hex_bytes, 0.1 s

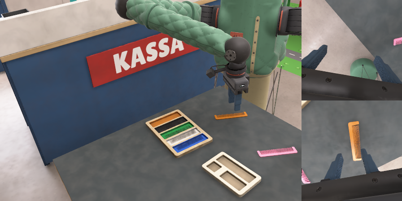R 243 619 896, 2 100 0, -16 0 99, 43. L 558 553 662, 0 100 0, -92 0 39, 110. Camera 685, -5 54 84, 100 10 0

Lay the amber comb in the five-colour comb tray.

7AB81F82D7FC8118509CC800800800800800800000
